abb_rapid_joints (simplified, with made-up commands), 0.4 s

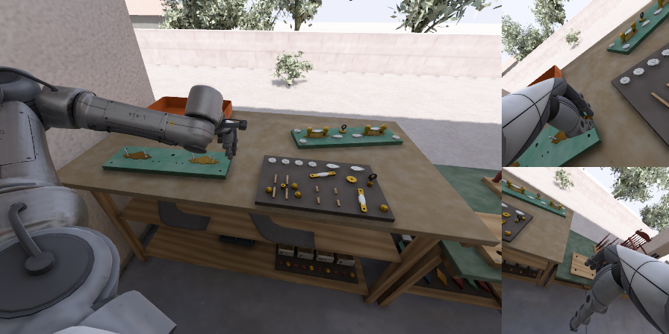R joints 16 136 -14 127 110 -37 35, 501 -451 254, 0 0 -100, 100 0 0, 104, tips 9 -10 133, 25 112 135, 7 113 135, -11 113 131. L joints 72 92 -77 136 53 -72 92, 568 368 104, 2 -1 -100, -93 -36 -2, 4, tips 17 -39 134, 26 -59 136, 6 -60 135, -11 -46 60. Torso joints 571. Base. Head 29 39. Camera 128 42 482, 68 38 -63, 49 -87 0
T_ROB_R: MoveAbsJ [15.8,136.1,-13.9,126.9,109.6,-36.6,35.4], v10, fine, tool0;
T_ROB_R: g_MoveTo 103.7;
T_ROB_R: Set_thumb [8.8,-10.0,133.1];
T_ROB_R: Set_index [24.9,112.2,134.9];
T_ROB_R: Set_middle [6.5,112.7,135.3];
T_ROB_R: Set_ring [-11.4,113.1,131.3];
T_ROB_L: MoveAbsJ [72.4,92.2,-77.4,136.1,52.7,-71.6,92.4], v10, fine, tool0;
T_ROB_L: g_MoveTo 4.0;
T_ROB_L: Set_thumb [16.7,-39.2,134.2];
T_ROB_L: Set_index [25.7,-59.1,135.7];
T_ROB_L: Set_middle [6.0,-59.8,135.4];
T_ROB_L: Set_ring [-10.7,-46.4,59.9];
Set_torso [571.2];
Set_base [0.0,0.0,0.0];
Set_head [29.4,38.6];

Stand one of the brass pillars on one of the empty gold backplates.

T_ROB_R: MoveAbsJ [15.6,136.1,-13.8,126.9,109.4,-36.6,35.5], v10, fine, tool0;
T_ROB_L: MoveAbsJ [66.1,106.1,-77.5,133.4,53.8,-57.3,82.6], v300, fine, tool0;
T_ROB_L: g_MoveTo 0.0;
T_ROB_L: Set_thumb [14.7,-50.1,131.1];
T_ROB_L: Set_index [24.0,-52.5,133.7];
T_ROB_L: Set_middle [6.3,-55.7,133.0];
T_ROB_L: Set_ring [-10.6,-46.2,60.1];
Set_head [29.3,38.7];
